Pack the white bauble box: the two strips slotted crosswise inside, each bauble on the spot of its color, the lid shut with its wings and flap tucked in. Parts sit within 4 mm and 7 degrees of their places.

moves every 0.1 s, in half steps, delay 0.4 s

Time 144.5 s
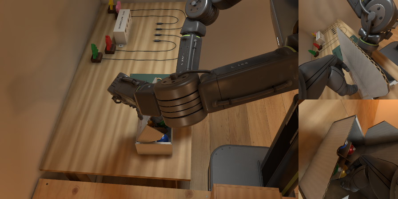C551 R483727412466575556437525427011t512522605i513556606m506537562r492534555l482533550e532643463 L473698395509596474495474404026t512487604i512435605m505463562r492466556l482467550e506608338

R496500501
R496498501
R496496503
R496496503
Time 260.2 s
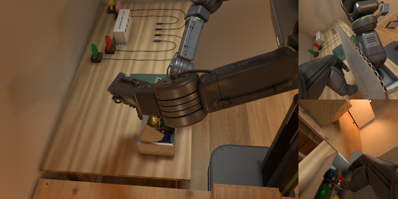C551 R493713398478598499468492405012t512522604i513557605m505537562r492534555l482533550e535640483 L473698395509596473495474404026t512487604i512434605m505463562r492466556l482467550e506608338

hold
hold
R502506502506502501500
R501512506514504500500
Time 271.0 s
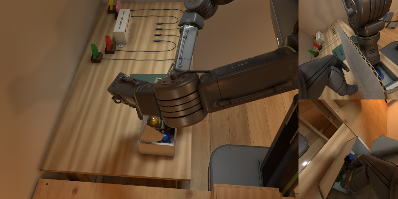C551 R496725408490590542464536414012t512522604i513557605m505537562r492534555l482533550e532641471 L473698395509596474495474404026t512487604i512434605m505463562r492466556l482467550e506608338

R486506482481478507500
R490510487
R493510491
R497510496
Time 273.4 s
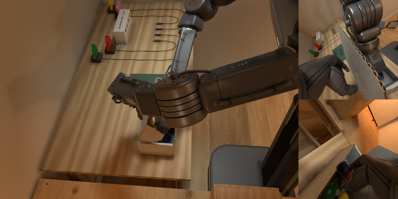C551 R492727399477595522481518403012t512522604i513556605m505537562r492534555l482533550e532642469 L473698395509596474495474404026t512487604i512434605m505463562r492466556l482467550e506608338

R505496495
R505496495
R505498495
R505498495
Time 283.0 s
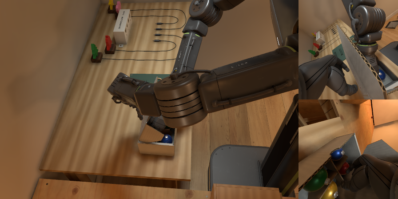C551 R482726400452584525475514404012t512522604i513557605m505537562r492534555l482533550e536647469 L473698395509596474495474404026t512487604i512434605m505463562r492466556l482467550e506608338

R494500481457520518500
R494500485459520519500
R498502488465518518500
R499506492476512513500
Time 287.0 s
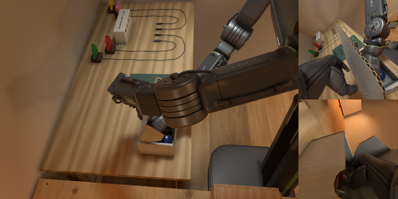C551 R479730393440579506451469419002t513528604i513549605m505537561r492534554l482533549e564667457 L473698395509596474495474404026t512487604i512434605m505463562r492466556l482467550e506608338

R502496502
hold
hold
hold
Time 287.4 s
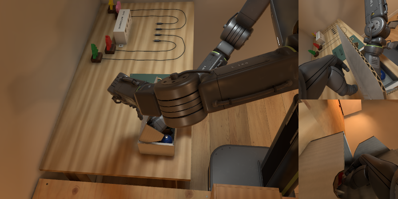C551 R479729393439579506451469419001t513529604i514549605m505537558r492534552l482533547e563667457 L473698395509596474495474404026t512487604i512434605m505463562r492466556l482467550e506608338

hold
hold
hold
hold
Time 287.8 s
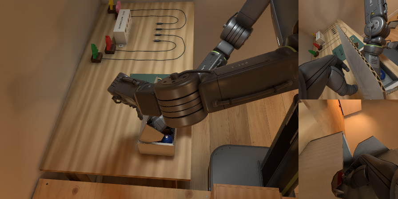C551 R479729393440579506451469419000t513530604i514548605m505537558r492534552l482534547e563667458 L473698395509596474495474404026t512487604i512434605m505463562r492466556l482467550e506608338

hold
hold
hold
hold
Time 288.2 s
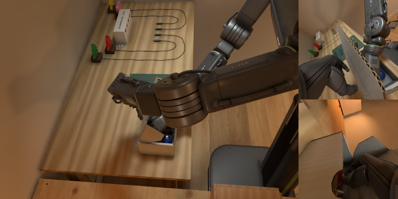C551 R479729393440579506451469419000t513530604i514548605m505537558r492534552l482534547e563667458 L473698395509596474495474404026t512487604i512434605m505463562r492466556l482467550e506608338

hold
hold
hold
hold
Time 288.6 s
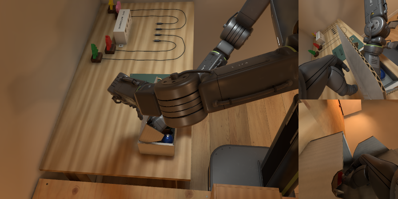C551 R479729393440579506451469419000t513530604i514548605m505537558r492534552l482534547e563667458 L473698395509596474495474404026t512487604i512434605m505463562r492466556l482467550e506608338

hold
hold
hold
hold
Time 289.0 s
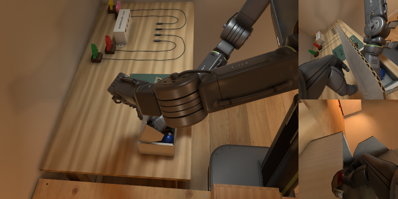C551 R479729393440579506451469419000t513530604i514548605m505537558r492534552l482534547e563667458 L473698395509596474495474404026t512487604i512434605m505463562r492466556l482467550e506608338

hold
hold
hold
hold
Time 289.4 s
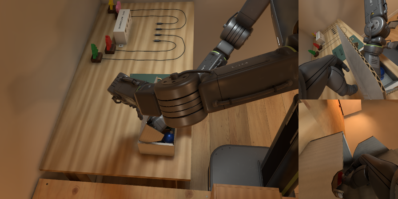C551 R479729393440579506451469419000t513530604i514548605m505537558r492534552l482534547e563667458 L473698395509596474495474404026t512487604i512434605m505463562r492466556l482467550e506608338

hold
hold
hold
hold
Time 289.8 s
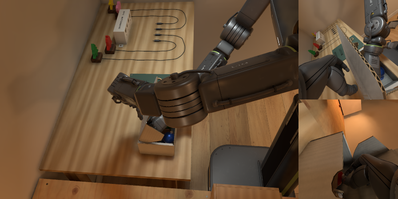C551 R479729393440579506451469419000t513530604i514548605m505537558r492534552l482534547e563667458 L473698395509596474495474404026t512487604i512434605m505463562r492466556l482467550e506608338

hold
hold
hold
hold
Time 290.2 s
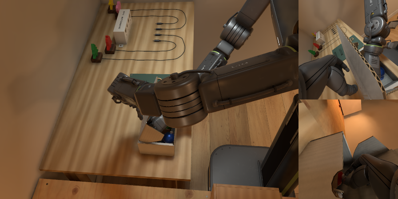C551 R479729393440579506451469419000t513530604i514548605m505537558r492534552l482534547e563667458 L473698395509596474495474404026t512487604i512434605m505463562r492466556l482467550e506608338

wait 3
R502498500
R502496500
hold
R502496500
R502496500i500497499r500501499
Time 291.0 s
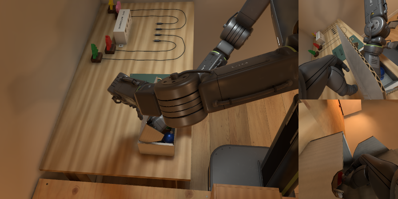C551 R479729393440579506451469419000t513530604i514548605m505537558r492534552l482534547e563667458 L473698395509596474495474404026t512487604i512434605m505463562r492466556l482467550e506608338

hold
hold
hold
hold
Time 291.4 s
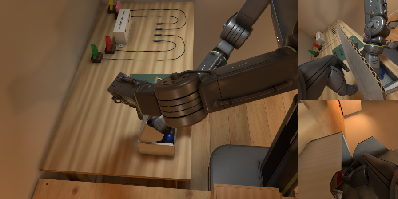C551 R479728393440579506451469419000t513533604i514546605m505537557r492534551l482534547e563667458 L473698395509596474495474404026t512487604i512434605m505463562r492466556l482467550e506608338

Rt500498500i500502500m500500501r500500501
Rt499493501i499508501m500499503r500499502l500499502
Rt500490501i499511501r500498503
Rt500491501i499510501m500499503r500499503l500499502
Rt500494500m500500502
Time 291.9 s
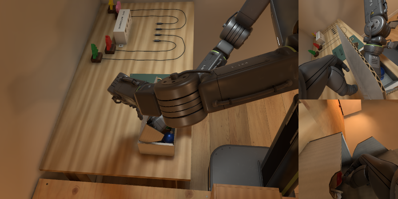C551 R479728393440579506451469419000t513533604i514545604m505537558r492535551l482534547e563667458 L473698395509596474495474404026t512487604i512434605m505463562r492466556l482467550e506608338

Rl500500502
Rm500501501r500500501
hold
hold
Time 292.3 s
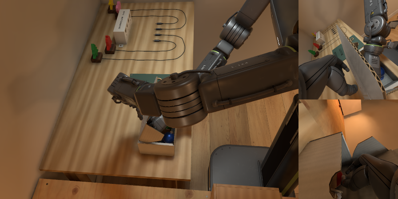C551 R479728393440579506451469419010t513523605i513556605m505536561r492533554l482533549e563667458 L473698395509596474495474404026t512487604i512434605m505463562r492466556l482467550e506608338

hold
R504494503
R508488503
R511480506500498498500
R517474506503496496500
R521468509505492491500
R527462510506488487500
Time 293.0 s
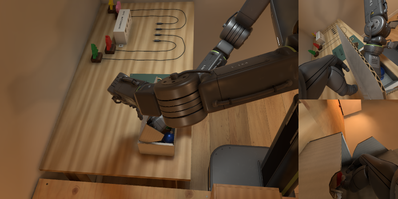C551 R479728393440579506451469419012t513522604i513557605m505537562r492533555l482533550e563667459 L473698395509596474495474404026t512487604i512434605m505463562r492466556l482467550e506608338

R531460510509484481500
R535458513509482477500
R533458512512480473500
R531462512514478470500
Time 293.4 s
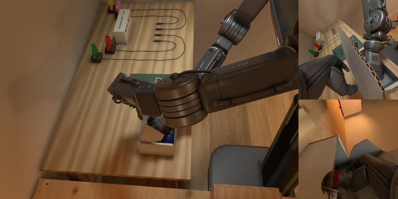C551 R481724394441581506452472417012t513522604i513557605m505537562r492533555l482533550e560665467 L473698395509596474495474404026t512487604i512434605m505463562r492466556l482467550e506608338

R525468509514478472500
R519476509511482477500
R513484506508488485500
R508490503
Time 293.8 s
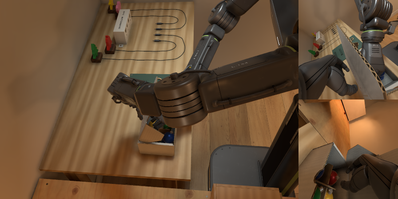C551 R487717396452588506458483411012t513522604i513557605m505537562r492533555l482533550e550657477 L473698395509596474495474404026t512487604i512434605m505463562r492466556l482467550e506608338

hold
hold
hold
hold
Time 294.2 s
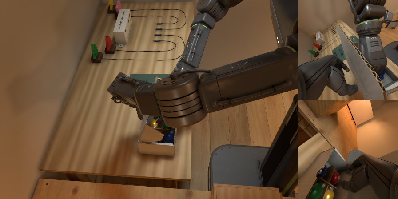C551 R489714397461592507464491407012t513522604i513557605m505537562r492533555l482533550e543650480 L473698395509596474495474404026t512487604i512434605m505463562r492466556l482467550e506608338

R498506500499502506500t500502500i500497500
R492512497498502514500t501508499i501492498m500500499r500501499l500500499
R487522494497504524500t500502500i500497500m500499500r500501500
R483528494496504530500i500501500m500500501
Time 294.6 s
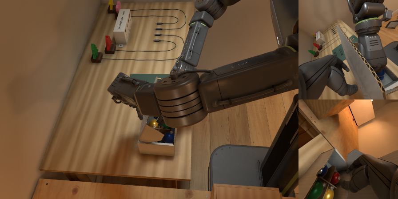C551 R489714397462592507465492407012t513522604i513557605m505537562r492533555l482533550e542649480 L473698395509596474495474404026t512487604i512434605m505463562r492466556l482467550e506608338

R481532493496504530500t499497501m500500501r500500501
R479534493497502526500l500500501
R479534493497502524500
R479534493499502522500
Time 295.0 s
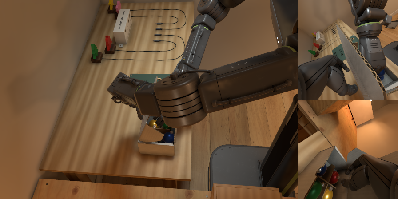C551 R486717396451587506464486408007t513525604i513554605m505536562r492534555l482533550e547654478 L473698395509596474495474404026t512487604i512434605m505463562r492466556l482467550e506608338

R481532493500502518500
R483528494500502516500
R487522494499500510500
R490518497
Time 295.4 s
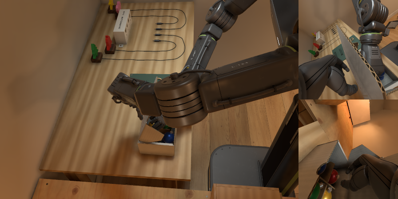C551 R483722395442581506465481408010t512523605i513555605m505537563r492534556l482533550e553661472 L473698395509596474495474404026t512487604i512434605m505463562r492466556l482467550e506608338

R490512499
R490510499
hold
hold
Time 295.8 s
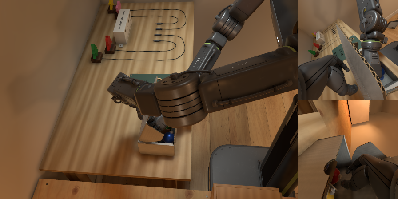C551 R480726394437577506466479408010t512523605i513555605m505537563r492534556l482533550e557664466 L473698395509596474495474404026t512487604i512434605m505463562r492466556l482467550e506608338

hold
hold
R502500500
R500504498
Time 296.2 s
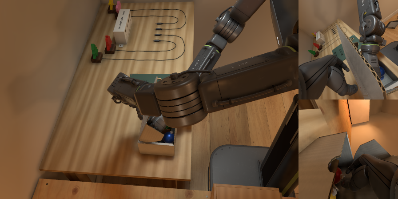C551 R478728394436577506466478408010t512523605i513555605m505537563r492534556l482533550e557664463 L473698395509596474495474404026t512487604i512434605m505463562r492466556l482467550e506608338

R500506498500500502500
R500508498
R502508498
R502508498
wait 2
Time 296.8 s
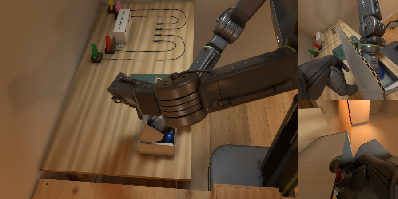C551 R478728394436577506466478409010t512523605i513555605m505537563r492534556l482533550e558665462 L473698395509596474495474404026t512487604i512434605m505463562r492466556l482467550e506608338

hold
hold
Rt500507500i500496500
hold
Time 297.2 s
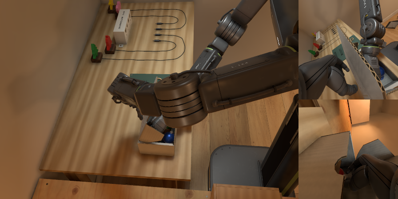C551 R478730393436576506466478408010t512523605i513555605m505537563r492534556l482533550e558665460 L473698395509596474495474404026t512487604i512434605m505463562r492466556l482467550e506608338

Ri500496500
Rt500506499i500495500
Rt500503499i500498499
Rt500504499i500497499m500500498r500500499l501500499
Rr500500498l501500498
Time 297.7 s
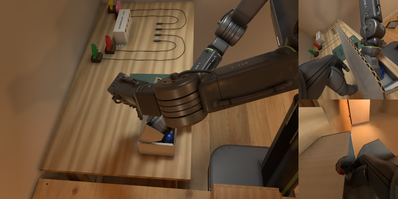C551 R478730393436576506466478408003t512529605i513552605m505537563r492534556l482533550e558665460 L473698395509596474495474404026t512487604i512434605m505463562r492466556l482467550e506608338

Rm500500497
Rr500500498l500500498
hold
hold
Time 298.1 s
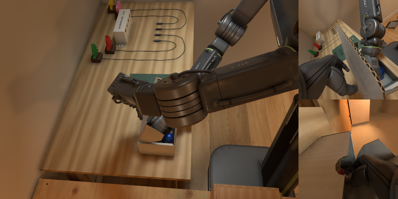C551 R478730393436576506466478408002t512530605i513552605m505537561r492534555l482533550e558665460 L473698395509596474495474404026t512487604i512434605m505463562r492466556l482467550e506608338

R502496500
hold
R504494501
hold
R506496501498500500500
R506498501
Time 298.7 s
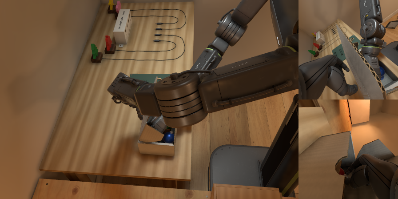C551 R478729393436576506466478408002t512530605i513552605m505537560r492534553l482533548e558665460 L473698395509596474495474404026t512487604i512434605m505463562r492466556l482467550e506608338

R506498501496500499500
R506500501
hold
hold
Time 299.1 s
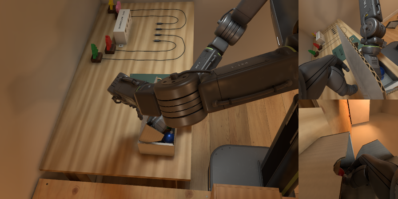C551 R478729393436577505466478409002t512530605i513552605m505537560r492534553l482533548e559665461 L473698395509596474495474404026t512487604i512434605m505463562r492466556l482467550e506608338

R502500500
hold
hold
hold
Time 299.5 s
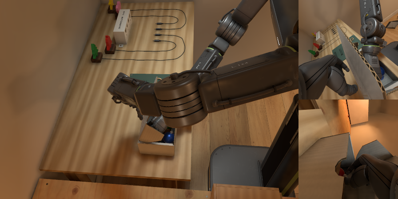C551 R479729393436577504466477409002t512530605i513552605m505537560r492534553l482533548e559665461 L473698395509596474495474404026t512487604i512434605m505463562r492466556l482467550e506608338

R504500501
hold
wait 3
Rt500501500i500498500
Rt500499500i500499500
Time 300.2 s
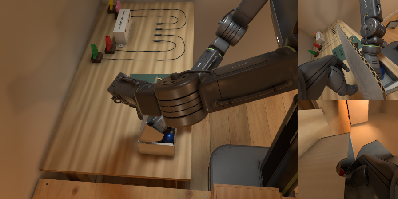C551 R479730393436577504466477409002t512530605i513552605m505537560r492534553l482533548e560666461 L473698395509596474495474404026t512487604i512434605m505463562r492466556l482467550e506608338

Ri500501500
Rt500499500i500502500
Rt500498500i500503500
Rt500497500i500504500
Rt500493500i499504500m500500501r500500501l500500501
